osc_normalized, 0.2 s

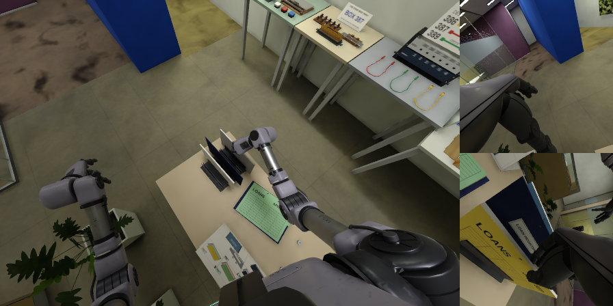R 520 -195 1004, 52 4 -85, -26 96 -11, 13, tips 15 31 125, 21 57 126, 5 61 125, -11 40 66, -27 38 60. L 575 432 1166, 14 -6 -99, -92 -39 -11, 96, tips 15 12 123, 26 -105 124, 5 -106 125, -16 -106 122, -40 -102 103. Base. Camera 212 -21 1820, 34 -13 -93, -37 -93 0

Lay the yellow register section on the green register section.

[0.043, 0.016, -0.069, 0.000, 0.000, 0.000, 0.91, 0.000, 0.019, 0.000, -0.007, -0.023, 0.003, 0.000, -0.019, 0.000, 0.000, 0.000, 0.000, 0.000, 0.000, 0.000, 0.000, 0.000, 0.000, 0.000, 0.000, 0.000, -1.00, 0.000, 0.000, 0.000, 0.000, 0.000, 0.000, 0.000, 0.000, 0.000, 0.000, 0.000, 0.000, 0.000, 0.000, 0.000, 0.000, 0.000, 0.000]
